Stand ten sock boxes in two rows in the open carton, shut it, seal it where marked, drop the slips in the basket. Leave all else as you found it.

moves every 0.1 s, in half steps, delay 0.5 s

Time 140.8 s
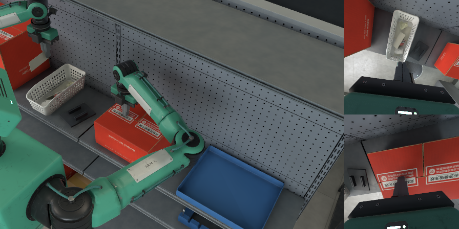C545 R479763507500600500584500446000e533721432 L396729549500600500590500457000e312701523

R464516518
R492522502
hold
R503504495
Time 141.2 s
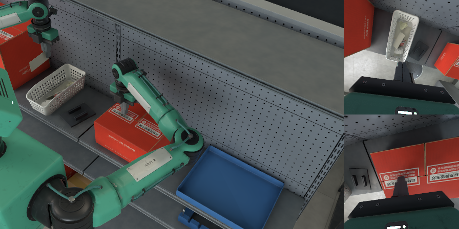C545 R475761510499600500584500446000e530720436 L397729550500600500590500457000e312701523

R503494495
R503474490
R503448483
R500436477
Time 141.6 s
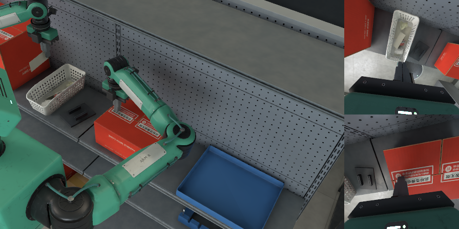C545 R470763513500600500584501446000e526721439 L396729549500600500590500457000e312701523

R499440474e506468497
R500458479e506474494
R502478489
hold
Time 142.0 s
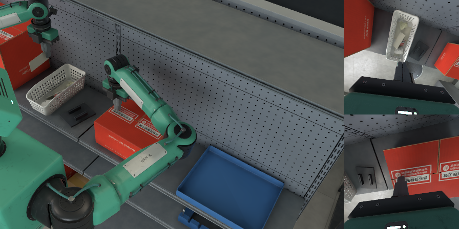C545 R470759512499600500584500446000e527719438 L397729550500600500590500457000e312701523

hold
hold
R499494486 L506506517500502500500
R498488471e513484486 L513516545500506500500
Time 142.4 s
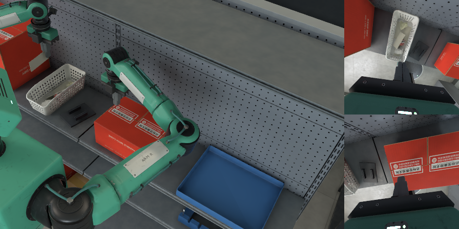C545 R470750508500600500584500446000e528714437 L396729550500600500590500457000e312701523

R498480448e521462475 L523532576502508501500
R494472427500500500540e529468466 L526548590502510501500
R492462407500500500540e532478461 L519574574502510501500
R492458395500500500540e536464451 L509598545
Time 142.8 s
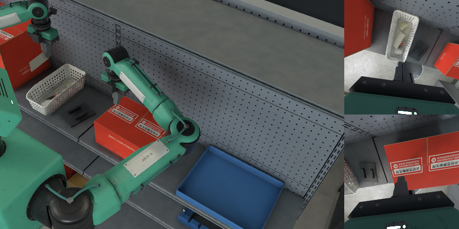C545 R470749507500600500584500446000e529713437 L397729551500600500590500456000e312701524

R490456390499500502540e535448444 L499618518
R488456391499500502540e531456447 L495624504
R490460399499500502540 L497622498501500498500
R493466413498500499528 L498610499
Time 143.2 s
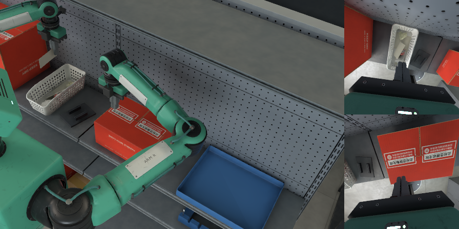C545 R469744494500600500584500446023e535707430 L401740568499600499587500451000e320705527

R498474436 L501592498
R498484460 L499572497500500500515e506524501
R499492478499500502500 L500560496e506516501
L503554495501502498500
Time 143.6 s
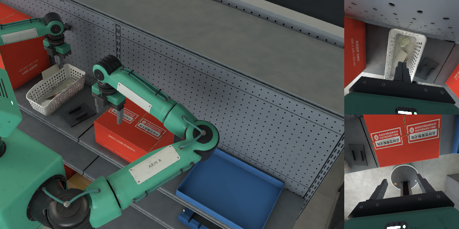C545 R466736473499600501584501446102e541698419 L401765570499600500587500450000e319714527

L507546492503506499500
L511534493502508501500
L514524488500512500500
L517516487500514500500
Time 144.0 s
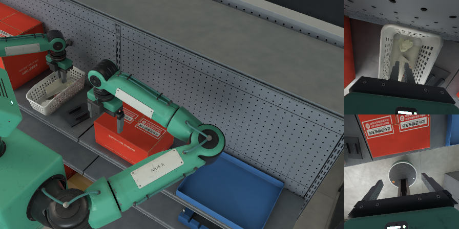C545 R466732464500600500584500446109e543696415 L401782570500600500587500450015e319720527

L514510488500512500500
L511508490500508500515
L506504494
L502498497500502500500
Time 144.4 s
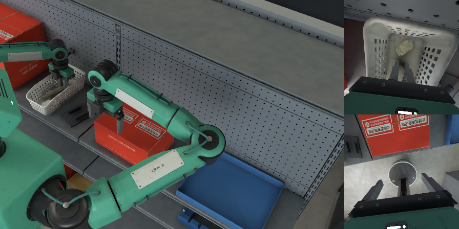C545 R466732464499600500584500446109e543696415 L403790569500600500584500445015e320723527

hold
hold
hold
hold
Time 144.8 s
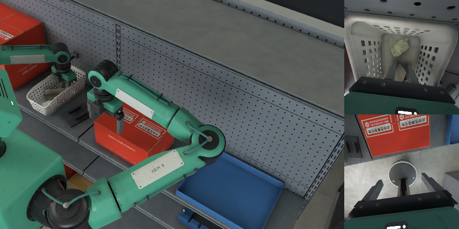C545 R466732464499600500584500446109e543696415 L405793568500600500580500440031e322724528

L501488498
L499474497
L499446497
L501420498
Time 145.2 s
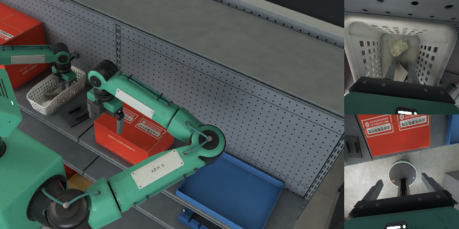C545 R466732464499600500584500446109e543696415 L405792568500600500580500440031e322724528

L501388498e501456503
L499368497500500500540e505446503
L501354498500500500540e508448502
L501360498500500500540e511452502
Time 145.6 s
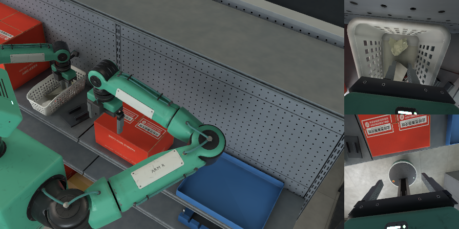C545 R466732464499600500584500446109e543696415 L405787568500600500580500440031e321722528

L499388497500500500540e517458503
R501498498 L501416498500500500539
L500458496
L501484498
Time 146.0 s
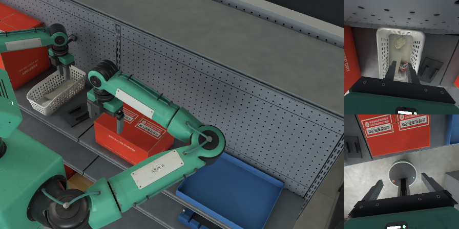C545 R466732464499600500584500446109e543696415 L405762568500600500580500440051e321713528

L499498497
hold
hold
hold
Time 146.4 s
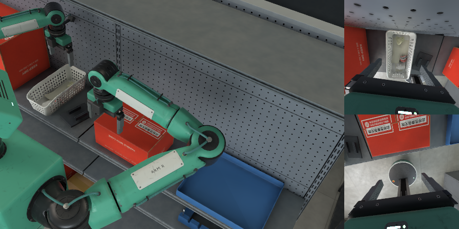C545 R466732464499600500584500446109e543697415 L405744568500600500580500440110e322706528

hold
hold
hold
hold
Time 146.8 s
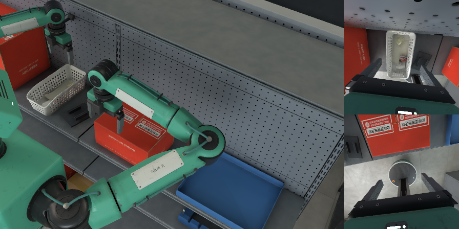C545 R466732464499600500584500446109e543697415 L405744568500600500580500440110e322706528

hold
hold
hold
hold
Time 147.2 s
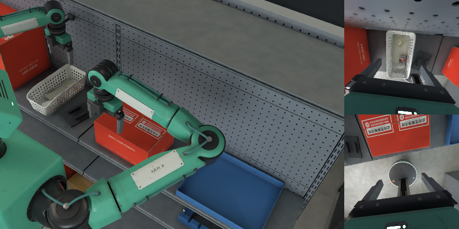C545 R466732464499600500584500446109e543697415 L405744568500600500580500440110e322706528

hold
hold
hold
hold
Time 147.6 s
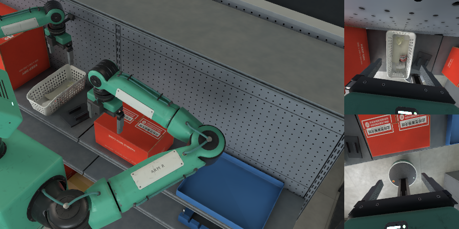C545 R466732464499600500584500446109e543697415 L405744568500600500580500440110e322706528

done
